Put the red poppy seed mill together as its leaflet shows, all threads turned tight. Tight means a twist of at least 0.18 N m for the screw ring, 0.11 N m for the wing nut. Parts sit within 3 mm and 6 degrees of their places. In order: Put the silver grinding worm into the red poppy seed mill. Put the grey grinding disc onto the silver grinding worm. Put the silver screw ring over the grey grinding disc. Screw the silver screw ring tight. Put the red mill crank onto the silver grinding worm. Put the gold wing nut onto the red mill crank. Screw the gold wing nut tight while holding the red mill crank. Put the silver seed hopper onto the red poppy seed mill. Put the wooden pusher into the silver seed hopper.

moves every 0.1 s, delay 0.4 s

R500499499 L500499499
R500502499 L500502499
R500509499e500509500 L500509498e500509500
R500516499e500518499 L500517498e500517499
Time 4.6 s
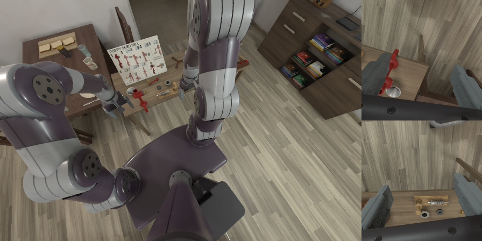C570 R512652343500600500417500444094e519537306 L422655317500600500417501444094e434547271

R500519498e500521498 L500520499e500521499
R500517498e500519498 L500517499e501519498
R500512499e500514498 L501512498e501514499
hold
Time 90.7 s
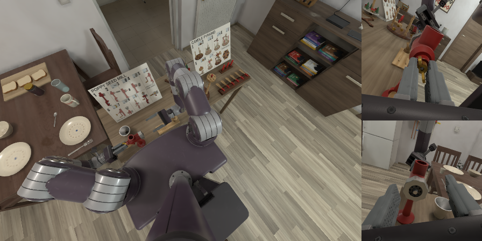C569 R453680303417501444450453573070e496614351 L415694279583501556554470421025e380627242

R481503510514494507460 L490499492500500500476
R480505509514493507468 L498498491
R481507507514493507500 L506495489
R481509506514493508500 L511494490
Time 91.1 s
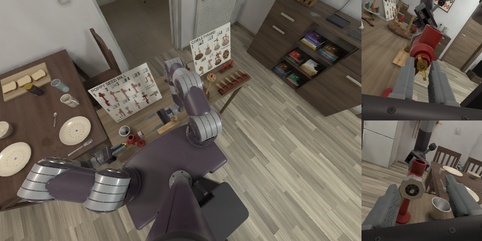C570 R450681305419502442450447569063e493613350 L413694277583501556554469421025e379627241

R480511505514493508500 L512495492
R479513503514493508500 L511497497500500500500
R479514501513493508500 L510498501
R479516500513493509500 L507508503496500497500
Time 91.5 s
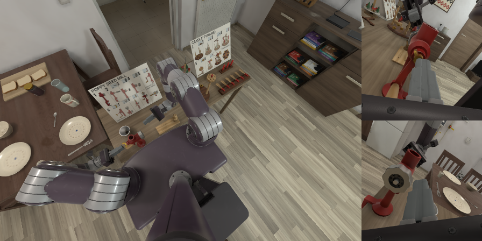C570 R441683308425506435450430551000e486611347 L411693273583501556554469422000e379626237

R480517498513493509500 L503520503491500494500
R480519495512493509500 L498522507488500492500
R480522493512493510500 L493517513487500491500
R482525489512493510500 L489506518487500492500
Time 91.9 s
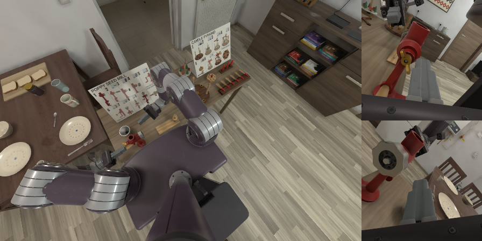C569 R432689310432511428455416529000e479615343 L416692272582501557554469422000e380624237

R484527486512493510500 L487494521486500492500
R488529480510492509500 L489482517486500492500
R492530474508492508500 L492475511487500492500
R492525472506494505500 L499473502488500491500
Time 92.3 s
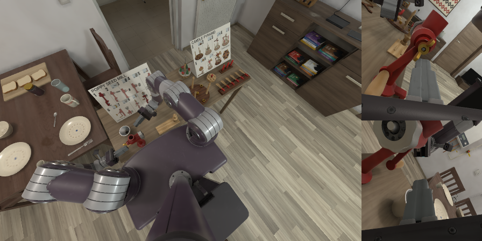C569 R422697308438515423466406508000e473623338 L414700275583500556549451428000e381634239

R491516474 L506475493488500491500
R489510476501500501500 L512484484487500491500
R488507478 L516494478487500491500
R493504481 L516506478488500491500
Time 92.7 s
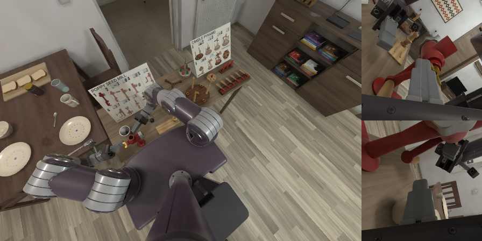C570 R416710300446519418479403491000e469636329 L410694282583501556542432440000e379628244

R500501484 L514516481488501491500
R506500486 L509522489487501491500
R508500489 L503524499487501492500
R506499493 L496520509487501492500
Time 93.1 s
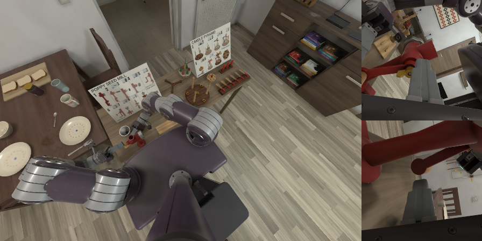C570 R411715290448520417482402488000e465642322 L413688278583501556533418453000e378620241

L490513518487500492500
L487503522487500492500
L486493523487500492500
L489484518487499492500
